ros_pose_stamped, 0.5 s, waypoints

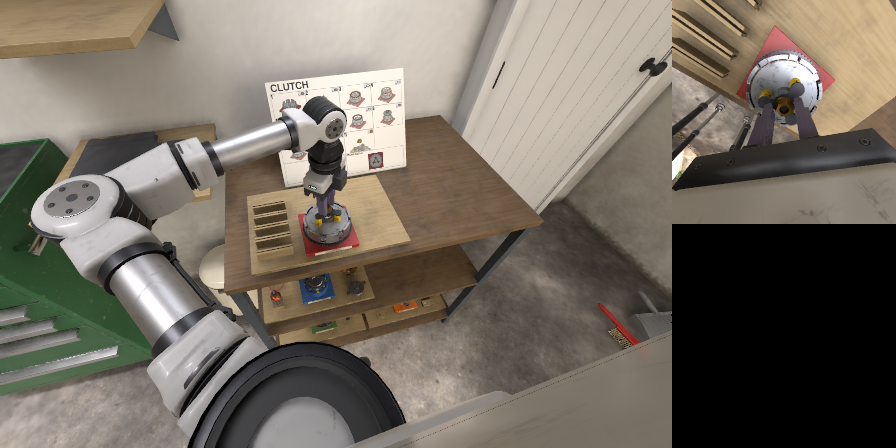R 681 -131 116, 1 1 -100, 73 -68 0, 28. Camera 243 -22 592, 61 -18 -77, -29 -96 0
pose: {position: {x: 0.6815, y: -0.1310, z: 0.1160}, orientation: {x: -0.917, y: -0.400, z: -0.003, w: 0.001}}
gripper: {position: 0.0281}

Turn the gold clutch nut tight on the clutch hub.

pose: {position: {x: 0.6810, y: -0.1311, z: 0.1160}, orientation: {x: -0.809, y: -0.588, z: -0.003, w: 0.002}}
gripper: {position: 0.0001}
